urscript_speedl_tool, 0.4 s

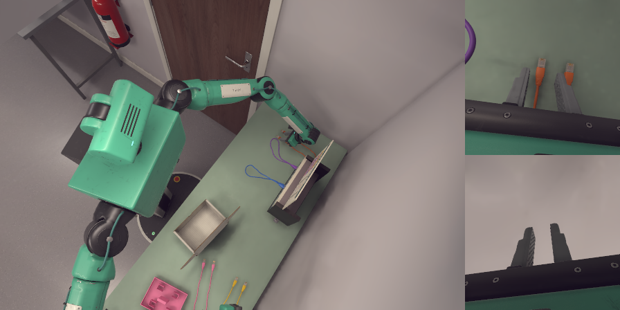R 117 817 -182, 95 32 -3, 3 0 100, 23. L 349 1351 631, -46 82 34, 60 0 80, 36. Base. Camera 1396, 4 93 36, 100 -4 0

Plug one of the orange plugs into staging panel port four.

speedl(in_tool([0.000, 0.000, 0.000, 0.00, 0.00, 0.00]), a=5) # right
rq_move(202) # right
speedl(in_tool([-0.016, -0.005, 0.038, 0.00, 0.00, 0.00]), a=5) # left
rq_move(172) # left
set_base([0.000, 0.000, 0.000])
